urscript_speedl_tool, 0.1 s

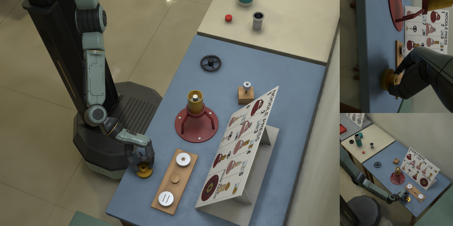R -208 1353 650, 13 73 -67, 98 0 19, 16, tips 20 31 149, 21 81 150, 8 52 89, -13 48 79. Base. Camera 1388, -7 84 54, 100 8 0

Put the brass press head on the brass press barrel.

speedl(in_tool([0.000, 0.000, 0.000, 0.00, 0.00, 0.00]), a=5)
rq_move(251)
set_thumb([0.005, 0.053, -0.013])
set_index([0.003, -0.013, -0.012])
set_middle([0.003, -0.003, -0.013])
set_ring([0.000, 0.000, -0.016])
set_base([0.000, 0.000, 0.00])
